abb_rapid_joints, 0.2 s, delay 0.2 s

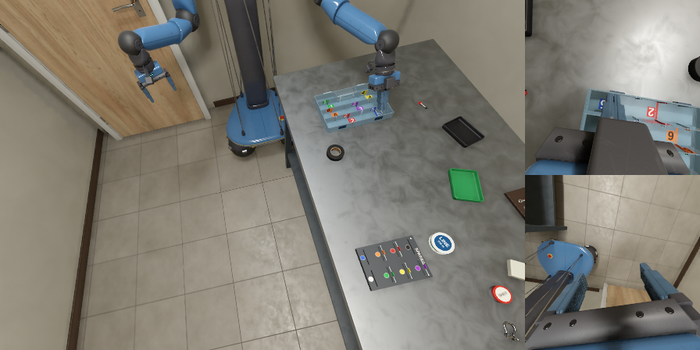R joints 35 4 111 0 -114 123, 380 -428 121, 0 0 -100, 36 -93 0, 94. L joints 23 27 61 13 -60 -26, 670 420 62, 51 0 -86, 1 -100 0, 0. Torso joints 802. Base. Camera 1222 -99 817, -45 0 -89, 21 97 -10
T_ROB_R: MoveAbsJ [35.4,4.0,110.5,0.0,-114.3,123.5], vmax, fine, tool0;
T_ROB_R: g_MoveTo 94.0;
T_ROB_L: MoveAbsJ [23.2,27.5,60.8,13.3,-60.0,-26.5], vmax, fine, tool0;
T_ROB_L: g_MoveTo 0.3;
Set_torso [801.7];
Set_base [0.0,0.0,0.0];

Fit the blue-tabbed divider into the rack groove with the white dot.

T_ROB_L: MoveAbsJ [23.2,26.8,69.2,12.6,-67.7,-24.7], vmax, fine, tool0;
T_ROB_L: g_MoveTo 0.2;
Set_base [0.0,-0.1,0.0];
